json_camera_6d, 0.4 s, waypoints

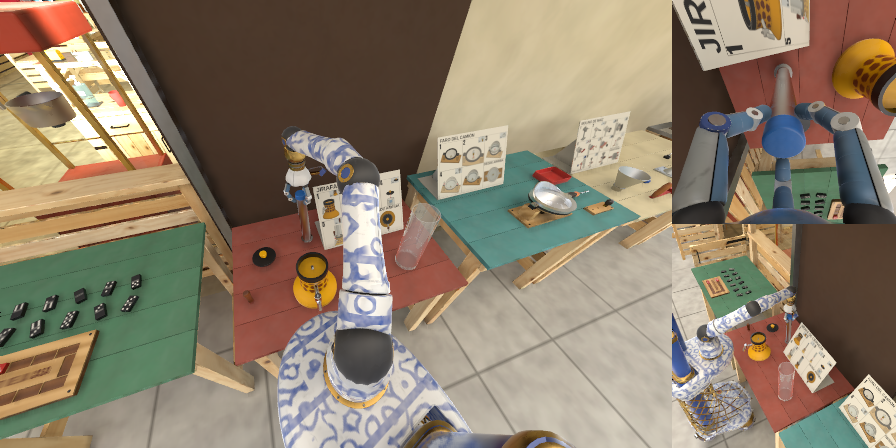R -138 -101 894, -2 67 74, -30 70 -64, 34, tips 0 -25 145, 22 10 146, -23 11 146. Base. Camera 874, 0 -67 -74
{"arm": {"position": [-0.138, -0.101, 0.894], "rotation": [0.953, 0.236, -0.191, -0.303, 0.703, -0.643], "gripper": 0.034, "thumb": [0.000, -0.025, 0.145], "index": [0.022, 0.010, 0.146], "middle": [-0.023, 0.011, 0.146]}, "base": [0.000, 0.000, 0.000]}

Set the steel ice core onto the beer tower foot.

{"arm": {"position": [-0.112, -0.128, 0.751], "rotation": [0.996, 0.076, -0.042, -0.084, 0.743, -0.664], "gripper": 0.019, "thumb": [0.000, -0.010, 0.138], "index": [-0.003, -0.001, 0.132], "middle": [0.002, -0.001, 0.133]}, "base": [0.000, 0.000, 0.000]}
